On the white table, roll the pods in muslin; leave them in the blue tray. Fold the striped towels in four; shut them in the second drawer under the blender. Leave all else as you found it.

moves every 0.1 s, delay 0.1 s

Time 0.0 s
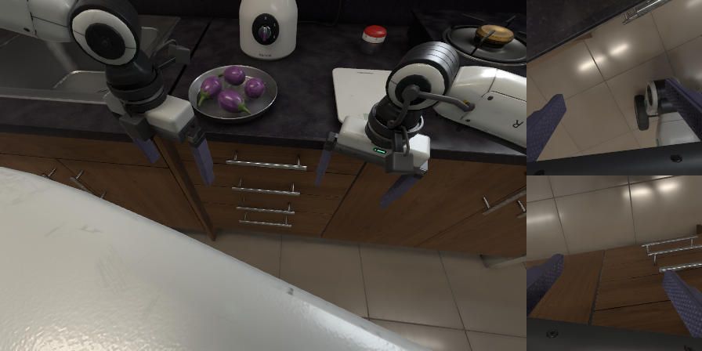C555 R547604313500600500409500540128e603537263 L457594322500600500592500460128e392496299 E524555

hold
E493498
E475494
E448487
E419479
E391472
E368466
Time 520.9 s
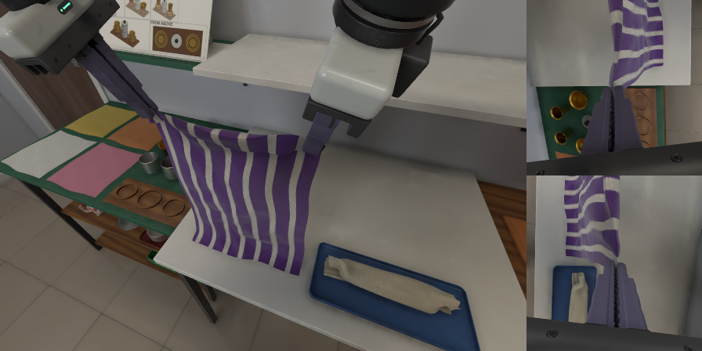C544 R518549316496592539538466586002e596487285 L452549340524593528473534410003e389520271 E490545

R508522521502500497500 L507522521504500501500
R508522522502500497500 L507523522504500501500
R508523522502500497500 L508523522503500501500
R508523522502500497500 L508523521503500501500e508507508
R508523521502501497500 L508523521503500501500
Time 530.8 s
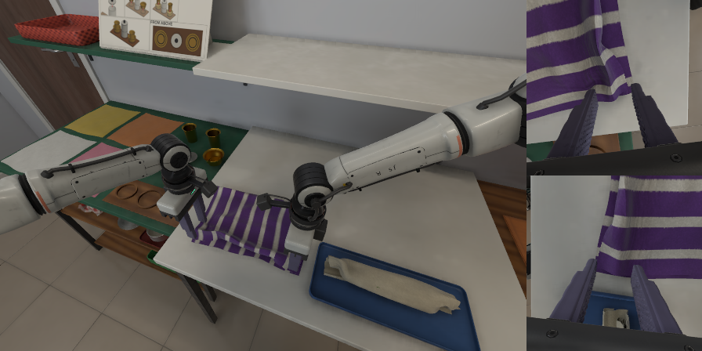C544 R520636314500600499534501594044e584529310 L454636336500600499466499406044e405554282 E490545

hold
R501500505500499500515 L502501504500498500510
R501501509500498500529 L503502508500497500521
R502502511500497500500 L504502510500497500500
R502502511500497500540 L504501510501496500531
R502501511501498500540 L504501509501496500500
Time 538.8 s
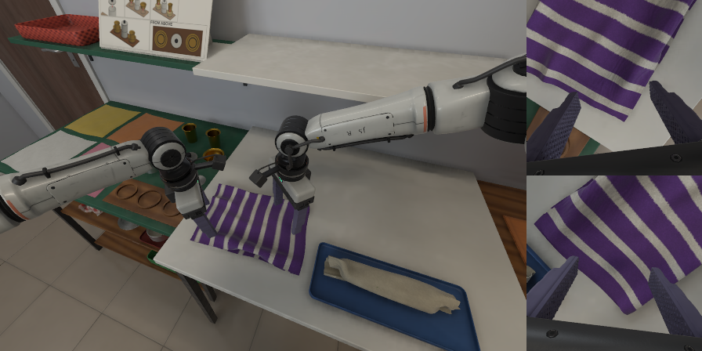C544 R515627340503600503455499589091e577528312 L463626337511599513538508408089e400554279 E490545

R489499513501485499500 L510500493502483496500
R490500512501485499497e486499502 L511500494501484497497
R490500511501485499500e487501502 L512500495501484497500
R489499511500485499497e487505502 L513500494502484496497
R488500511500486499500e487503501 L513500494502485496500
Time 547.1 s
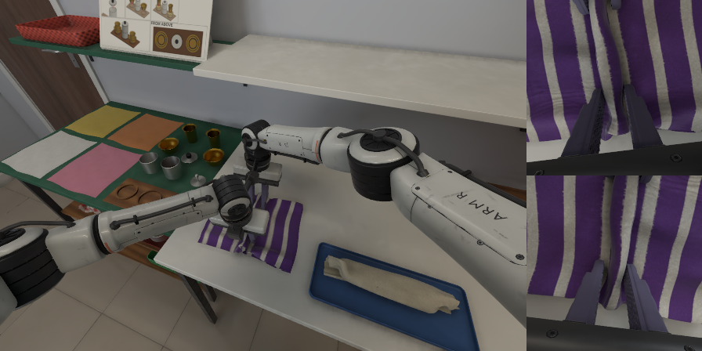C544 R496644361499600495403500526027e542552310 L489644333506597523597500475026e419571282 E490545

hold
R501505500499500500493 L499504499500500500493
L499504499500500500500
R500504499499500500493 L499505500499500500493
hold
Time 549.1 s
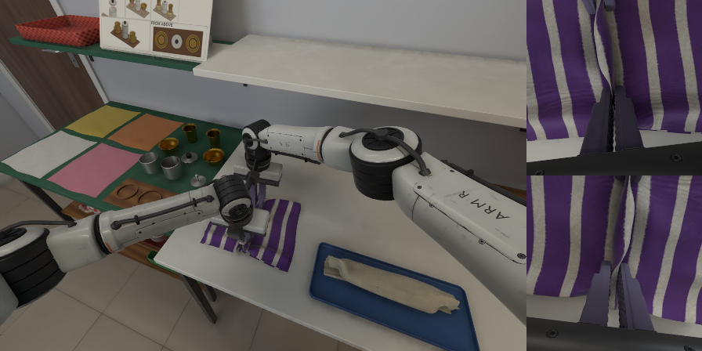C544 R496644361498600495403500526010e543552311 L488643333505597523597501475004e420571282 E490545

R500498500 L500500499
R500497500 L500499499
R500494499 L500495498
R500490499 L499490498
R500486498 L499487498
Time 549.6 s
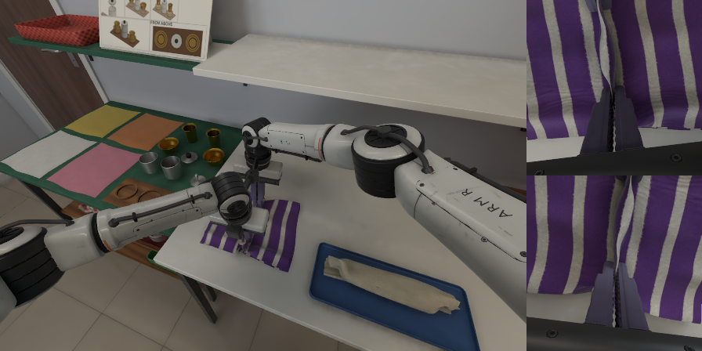C544 R496642360498600494403500525004e544550311 L488642333506598521597499474004e419570282 E490545

R499484497 L499485497
R498483497 L498483496
R498482496 L498481496
R498480495 L498480495
R499478495 L498479494
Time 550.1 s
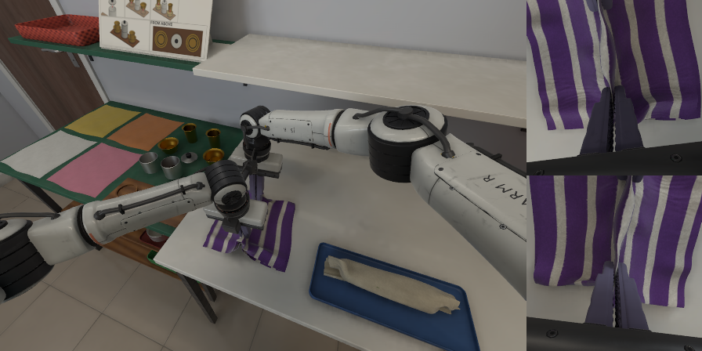C544 R495633359498600495403500525004e548544312 L488633331506598521597499474004e417567282 E490545

R498478494 L498478494
R498478494 L498478494
R498478494 L498479494
R498479493 L498479494
R498480493 L498480493e496488503
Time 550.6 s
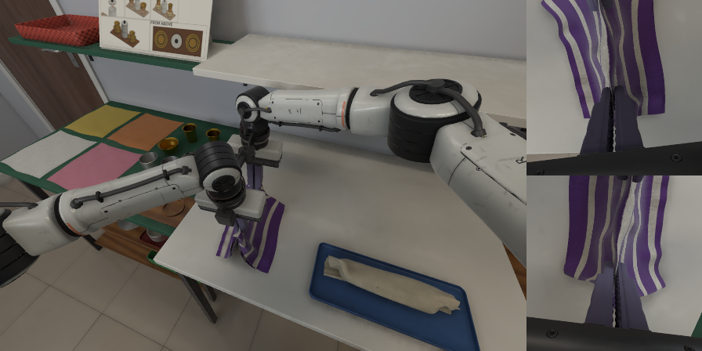C544 R494621355498600495403500525004e552536314 L487621328506598521597499474004e414563283 E490545

R498481494 L498481494
R498483494 L498483494
R499484494 L499485494
R499486495 L499486495
R499490496 L499489496
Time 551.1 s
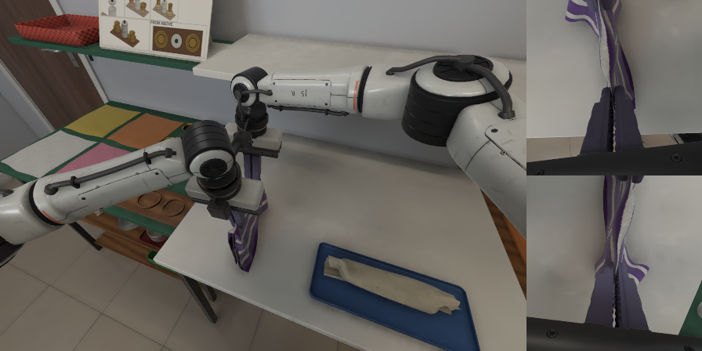C544 R493610352498600495403500525004e555530314 L486610324506598521597499474004e412558284 E490545

R500495498 L499494498
R500498500
L500500500
hold
hold
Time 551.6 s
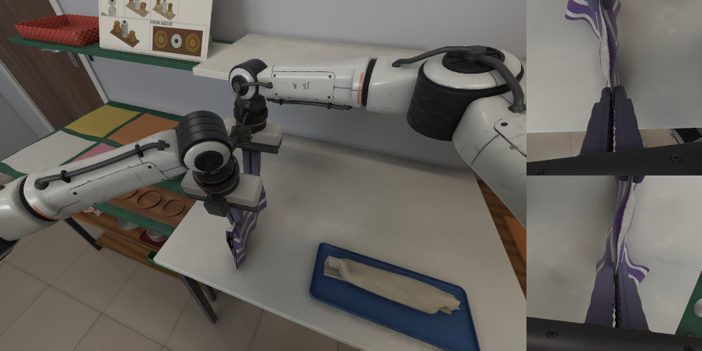C544 R493607351498600494403500525004e556528313 L485607323506598521597499474004e412556284 E490545

hold
hold
R500501500
hold
hold
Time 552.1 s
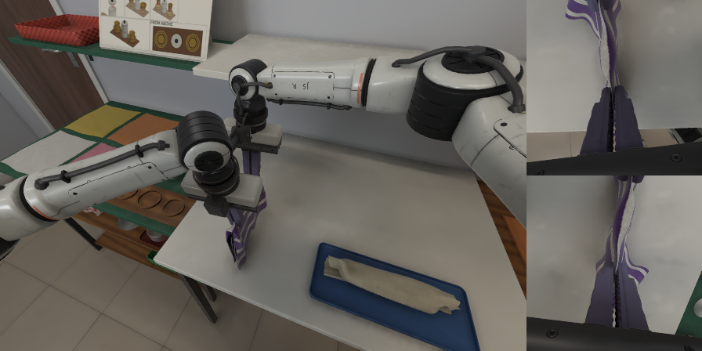C544 R493608351498600494403500525004e556528313 L485607323506598521597499474004e412556284 E490545

hold
hold
hold
hold
hold
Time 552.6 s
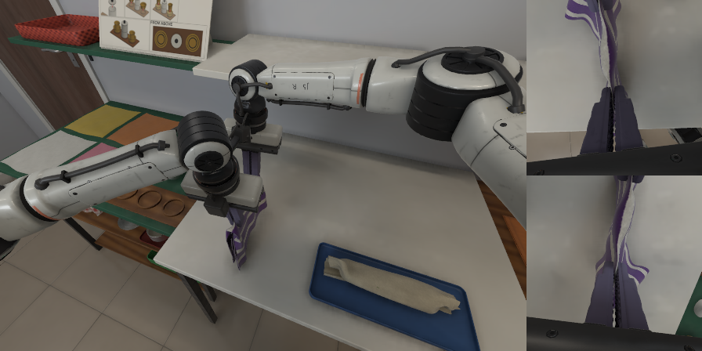C544 R493608351498600494403500525004e556528313 L485607323506598521597499474004e412556284 E490545

hold
hold
hold
hold
hold
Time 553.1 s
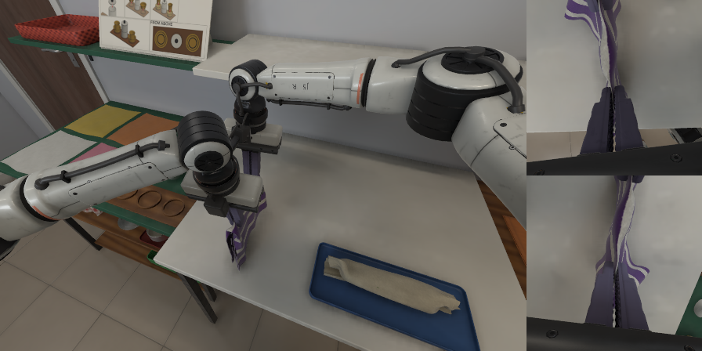C544 R493608351498600494403500525004e556528313 L485607323506598521597499474004e412556284 E490545

hold
hold
hold
hold
hold
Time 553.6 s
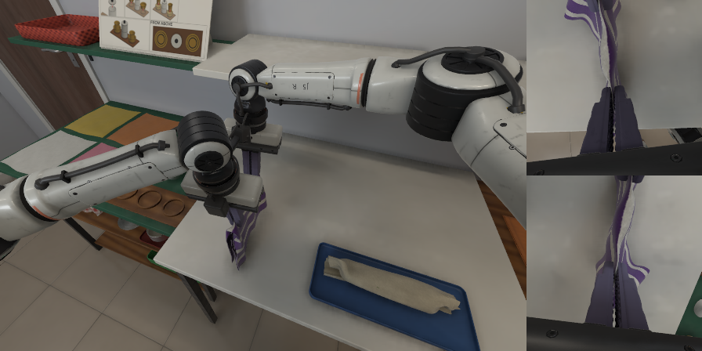C544 R493608351498600494403500525004e556528313 L485607323506598521597499474004e412556284 E490545

hold
hold
hold
hold
B499500504
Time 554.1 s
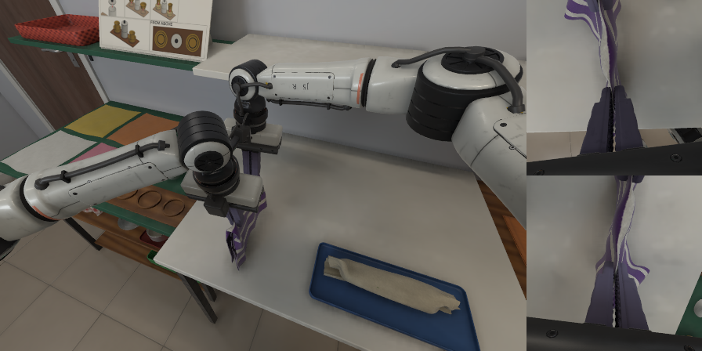C544 R493608351498600494403500525004e556528313 L485607323506598521597499474004e412556284 E490545

B496500512
B491500524
R499499499 L499500499 B487500535
R498499498 B483499545
B480499553
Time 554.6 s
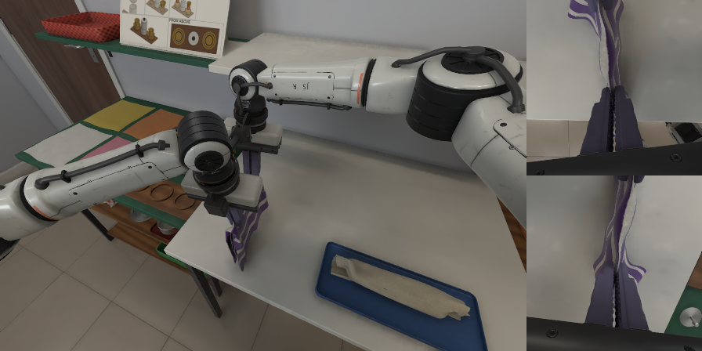C545 R493608351498600494403500525004e555528313 L485608323506598521597499474004e411556284 E490545

B477499561
R499499500 L499499499 B475498567
B474498572
R500500500 B473498575
B473498576
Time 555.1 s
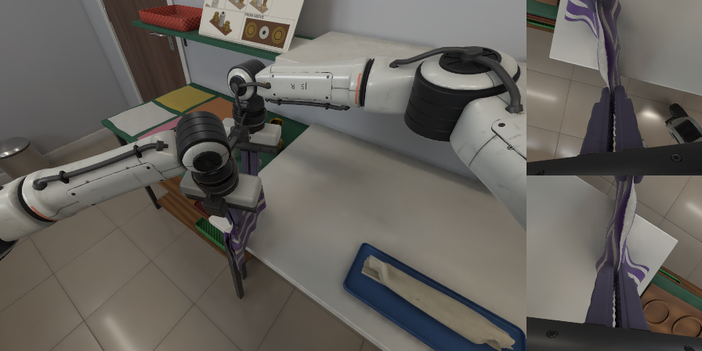C544 R492608350499600494403500525004e555528313 L485607323506598521597499474004e411556284 E490545

R500500500501499500500 L500500500 B473498575
B473498572
R501500500500500500500 B475498568
B477499563
B480499556
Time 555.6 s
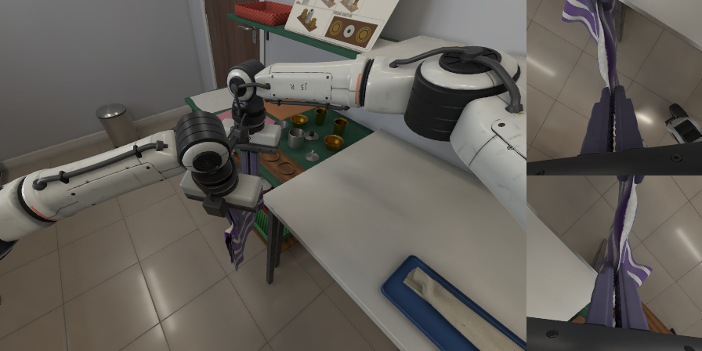C544 R492608351499600495403500525004e555528314 L485607323506598521597499474004e411556284 E490545

B483499548
L501500500 B486499538
R501500501 B490500527
B494500516
R502500501 L501500501 B498500507
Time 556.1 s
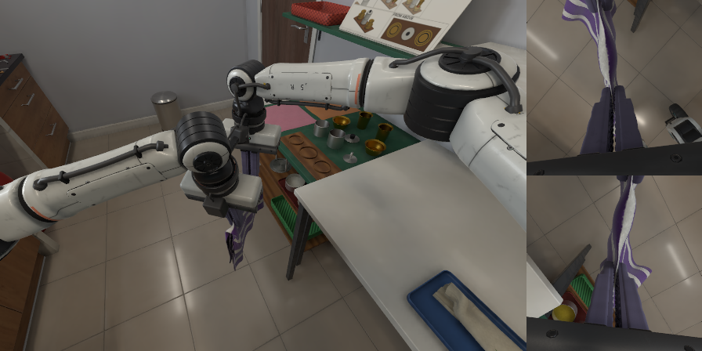C544 R492608351499600495403500525004e555528314 L485607323506598521597499474004e411556285 E490545

B501500504
B503500508
B504500514
B506500521
R499500500 B507501527
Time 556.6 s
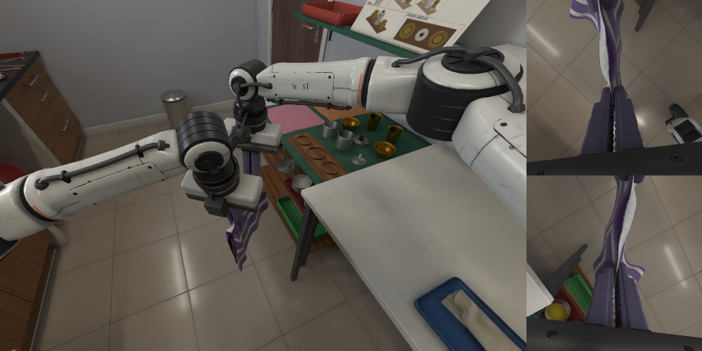C544 R493608351499600495403500525004e555528313 L485607323506598521597499474004e412556284 E490545

B509501532
L499500500 B510500537
R499500500 B512500542
B513500547
L499501500 B515501552
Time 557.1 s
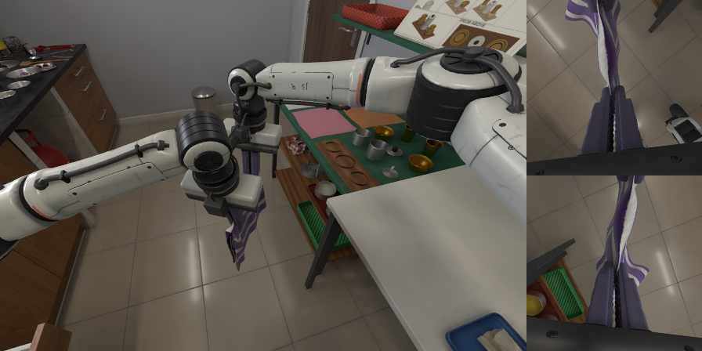C544 R492608351499600495403500525004e555528313 L485607323506598521597499474004e411556284 E490545

B516501556
B517501560
B518501564
R499500500 B519501568
B520501571
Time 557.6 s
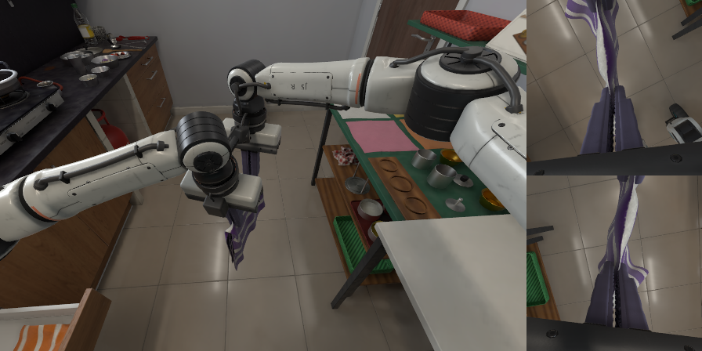C544 R492608351499600494403500525004e555528313 L485608323506598521597499474004e411556284 E490545

B520502574
B521502576
L499499499 B522502578
B523501580
B523501581
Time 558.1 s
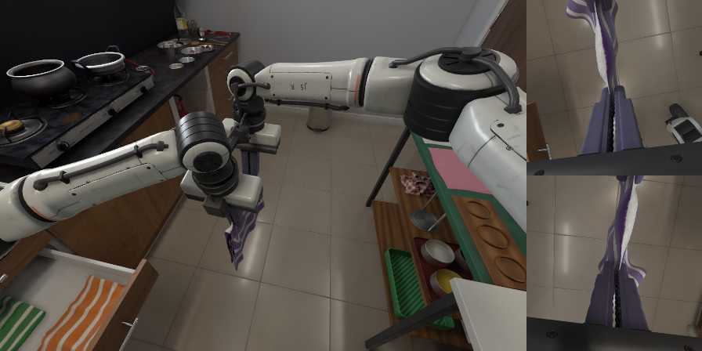C544 R492608351499600494403500525004e555528313 L485608323506598521597499474004e411556284 E490545

L500500500 B523502582
B523502583
B523502583
B523502583
B523502582
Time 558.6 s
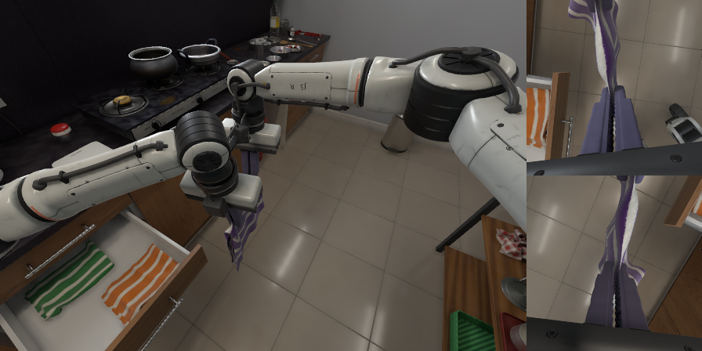C545 R492608350499600494403500525004e555528313 L485607323506598521597499474004e411556284 E490545

B523502581
B522501579
B522501577
B521502575
B520502572
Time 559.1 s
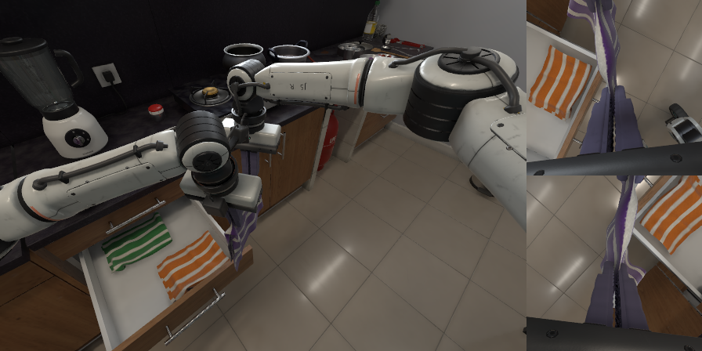C544 R492608351499600494403500525004e555528313 L485607323506598521597499474004e411556284 E490545

B519501569
B519501566
B518501563
R500500500 B516501559
B515501554
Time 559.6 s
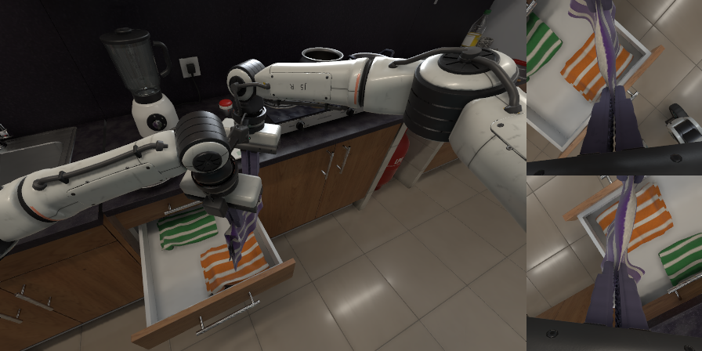C545 R492608350499600494403500525004e555528313 L485608323506598521597499474004e411556284 E490545

B514500549
L501500500 B512500544
R501500500 B511500539
B510501534
B508501529
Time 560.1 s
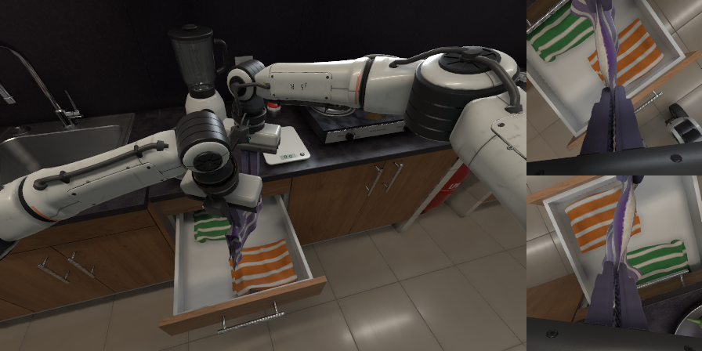C545 R492608350499600494403500525004e555528313 L485608323506598521597499474004e411556284 E490545

B506500524
R501500500 B505500518
R502500500 L501500500 B504500512
B502500506
L501500500
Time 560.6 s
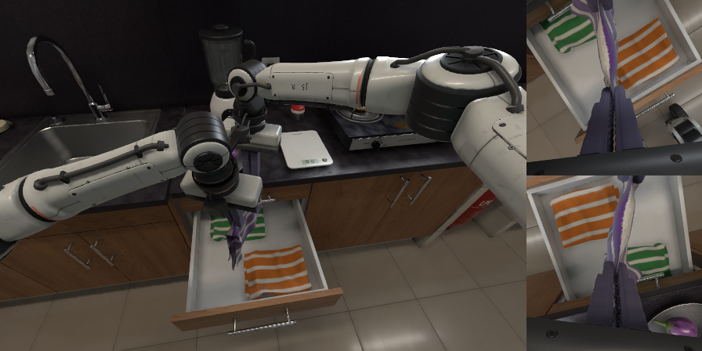C544 R493608350499600495403500525004e555528313 L485608323506598521597499474004e411556284 E490545

R500499500
hold
hold
hold
hold
hold
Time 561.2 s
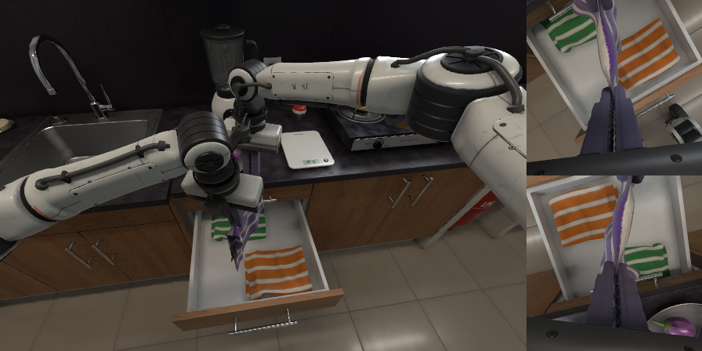C544 R493608351499600495403500525004e555528313 L485608323506598521597499474004e412556284 E490545

hold
hold
hold
hold
hold
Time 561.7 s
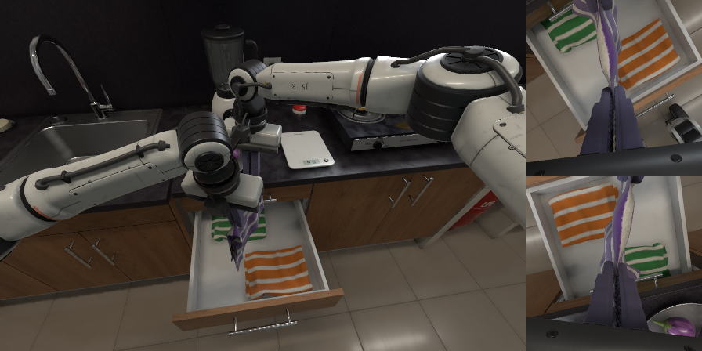C544 R492608351499600495403500525004e555528313 L485608323506598521597499474004e412556284 E490545

hold
hold
R500501500 L500501500
R500505500e500505500 L500505500e500505500
R500511500e500512500 L500511500e500512500
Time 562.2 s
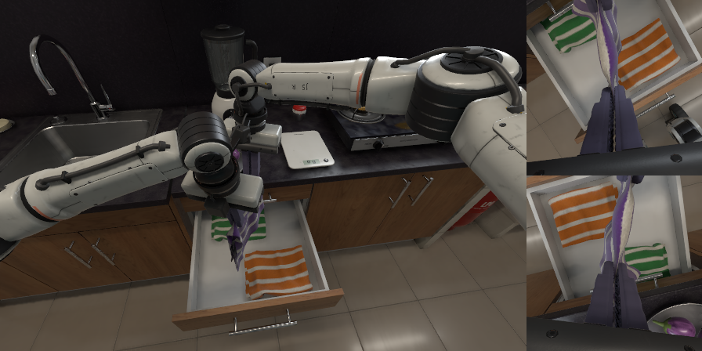C544 R492608351499600495403500525004e555528313 L485608323506598521597499474004e412556284 E490545

R500518500e500518500 L500518500e500518500
R500523500e500521500 L500522500e500521500
R500527500e500524500 L500527500e500524499
R500523500e500522500 L500524500e500522499
R500518500e500518500 L500518500e500519500
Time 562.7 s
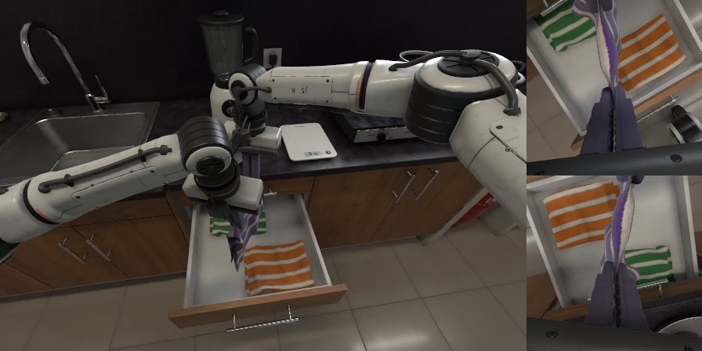C544 R493610350499600494403500525004e555528313 L485610323506598520597499474004e412556284 E490545

R500519500e500519500 L500519500e500519500
R500519500e500520500 L500519499e500519500
R500519501e500519500 L500519500e500519500
R501519500e500518500 L500518500e500519500
R500518500e500519500 L500518500e500519500
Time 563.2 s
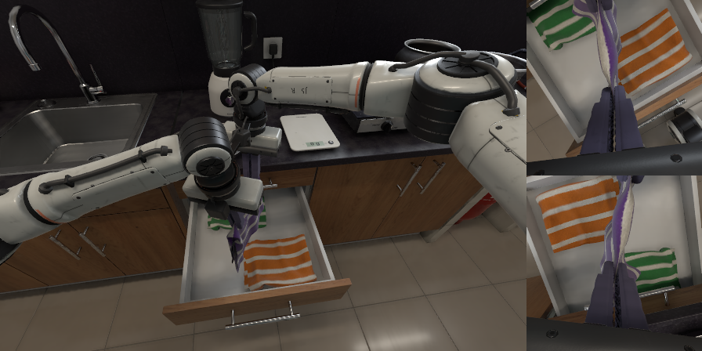C544 R493610351499600495403500525004e555528313 L485610323506598521597499474004e412556284 E490545

R500518500e500519500 L500519500e500519500
R500518500e500519500 L500518500e500518500
R500518500e500518500 L500517500e500518500
R500517500e500517500 L500517500e500517500
R500513500e500515500 L500514500e500515501
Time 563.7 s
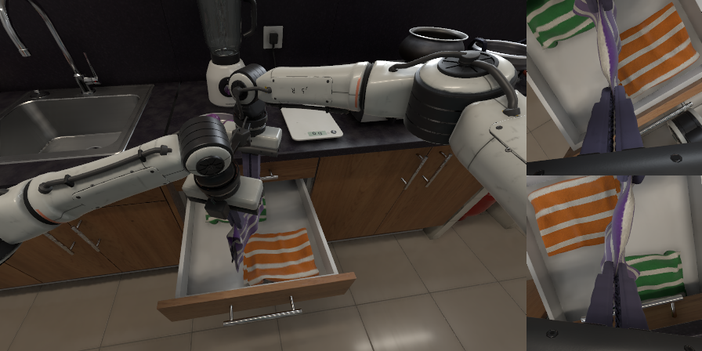C544 R493610351499600495403500525004e555528313 L485609323506598521597499474004e412556284 E490545

R500507500e500510500 L500507500e500510501
hold
hold
L500501500
hold
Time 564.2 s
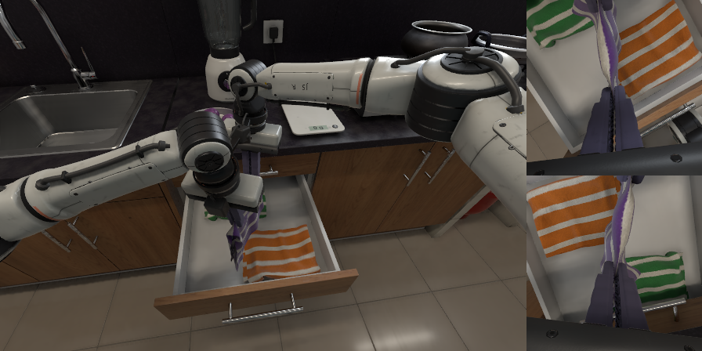C544 R492608351499600495403500525004e555528313 L485608323506598521597499474004e412557284 E490545

hold
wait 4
R495501500500498501500 L497500499500498501500
R490501499500496501500 L494500497501495502500
R486501498501495502500 L492501497501494502500
R485501498501494502500 L491501497500494502500
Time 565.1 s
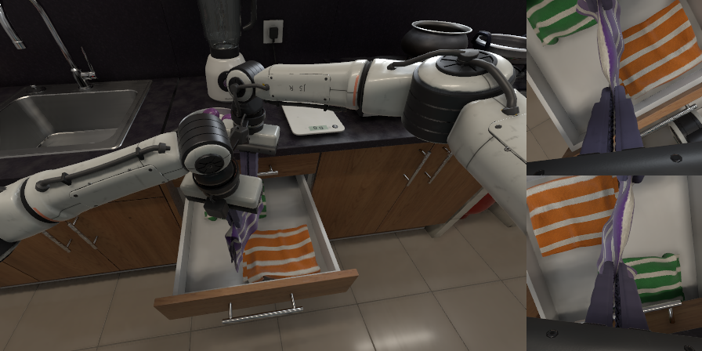C544 R490608350498600495402499522004e554529313 L484608323504598521598501478004e411557284 E490545

R484502498500494503500 L490502497500493503500
R483502498500493504500 L489502497501493504500
R482503498501493505500 L489503497501493505500e500496502
R481503498501493505500 L488503496500493505500e500491503
R481504497501493506500 L488504496500493506500e500490503
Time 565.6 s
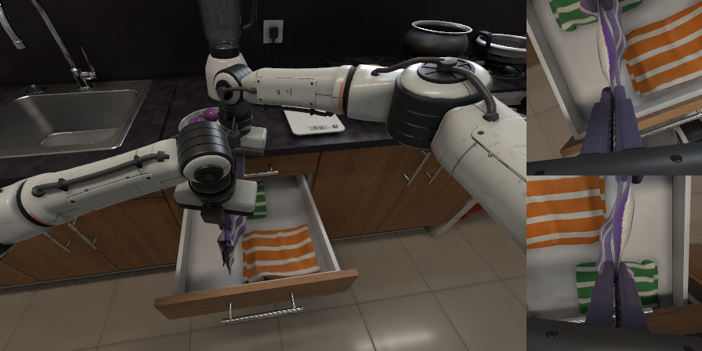C544 R481609349492600495401493510004e550531313 L478609321495597523599507491004e411556284 E490545

R480505497501493507500 L487505497500493507500e502491503
R481506497500494507500 L487505497500494507500e504489504
R481505497500495508500 L487506497499495508500e504486505
R482507497500495509500 L487507497499496509500e507484506
R484509497500496509500 L487508497500496509500e509484506
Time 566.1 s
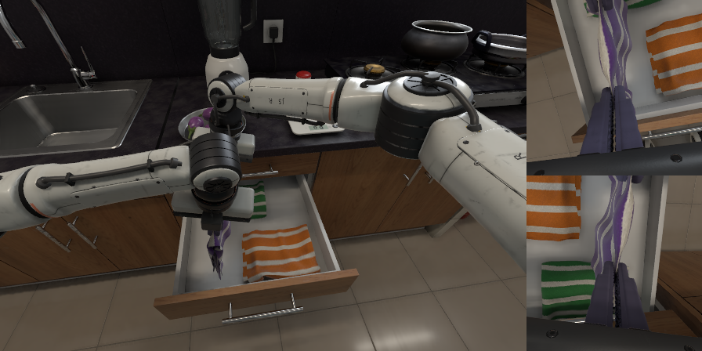C544 R470611347480598494402480497004e548535313 L471611319480596521598520503004e412549286 E490545

R484511497499497511500 L488510497499496510500e511487506
R484512497499496512500 L488513497499496511500e516488507
R486513497499497512500 L488514497499497512500e519490507
R486514497499498512500 L489513497499498512500e519492506
R487514498499498511500 L490512498499498511500e521491506
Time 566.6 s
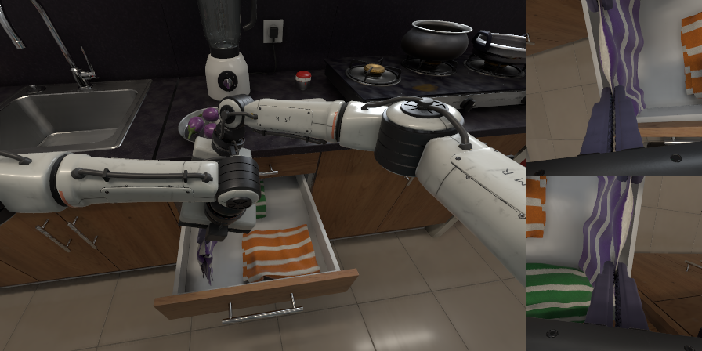C544 R461618346461592491409460491004e551544313 L464618317459589518591540509004e420542290 E490545

R488512498499498510500 L490512498498498510500e520493505
R490512498499499510500 L490512497498498509500e516501503
R490511498499499509500 L492511498499499508500
R492511498499499508500 L493511498499500508500
R492510498499500508500 L493510498499500507500
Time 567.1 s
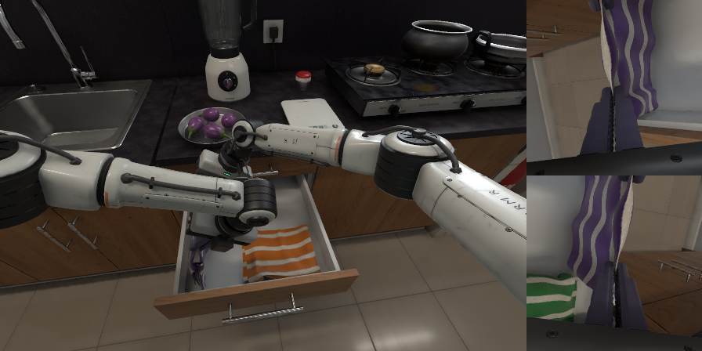C544 R454625344443581487419442489004e553556311 L458625316441579514581558511004e431543292 E490545

R494509499499500507500 L494509498499500506500
R495508499500500505500 L495508498500500505500
R497505499500500503500 L497505499500500503500
R499501500
hold
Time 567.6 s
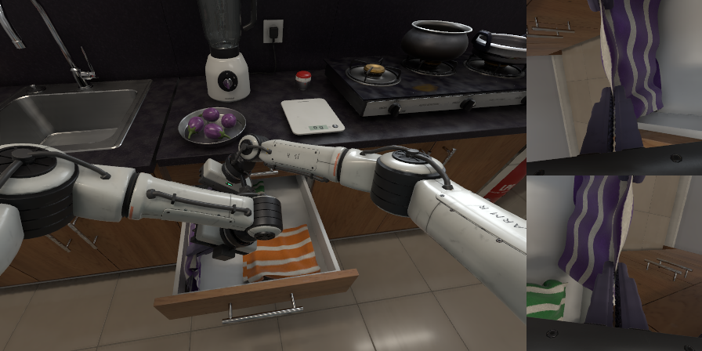C544 R452629344436575486425434489004e554561309 L456629315434574513575565510004e435546292 E490545

hold
hold
hold
R499499499
hold
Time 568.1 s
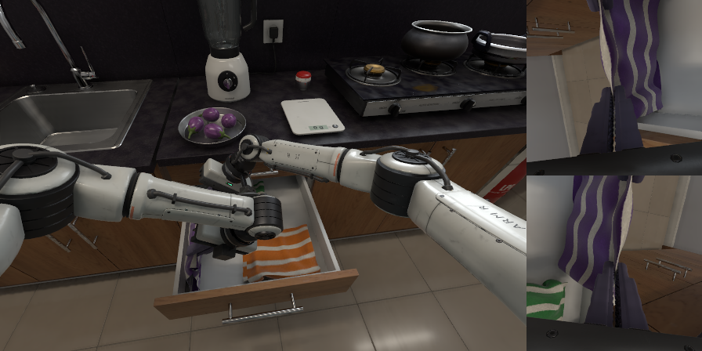C544 R452629344436575486425434490004e554561309 L456629315434574513575565510004e435546292 E490545

hold
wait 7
R503503501 L503503501500499501500
R507506503499499500500 L506506502
R510508504 L509508502
R510509503500500500500 L510509503
